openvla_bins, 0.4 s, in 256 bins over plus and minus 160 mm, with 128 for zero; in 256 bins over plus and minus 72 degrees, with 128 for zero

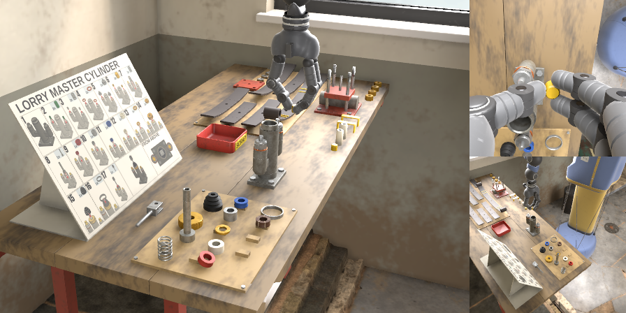R 139 -127 1386, 1 90 43, 92 15 -36, 4, tips 0 -13 176, 15 13 177, -15 14 178. Base. Camera 629, 2 -91 -41

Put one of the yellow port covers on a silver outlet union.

84 137 78 127 128 127 0 128 128 128 128 128 128 128 128 128 128 128 128
